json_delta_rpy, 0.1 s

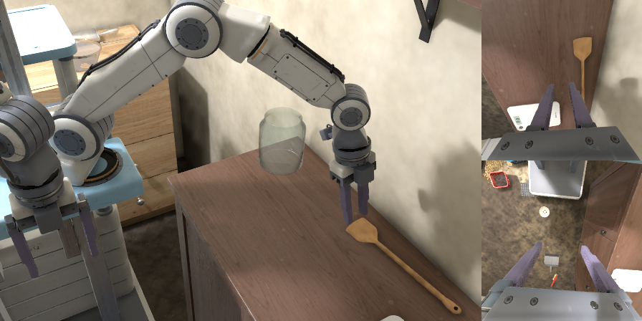R 550 87 249, 0 0 -100, 0 100 0, 80. L 605 628 151, 14 13 -98, -6 99 12, 29. Camera 1107 104 825, -70 36 -62, 46 89 0

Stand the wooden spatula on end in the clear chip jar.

{"left": {"position": {"x": 16.6, "y": 12.1, "z": -10.1}, "rotation": {"roll": 0.6, "pitch": -0.9, "yaw": 0.2}, "grip": 0.31}}
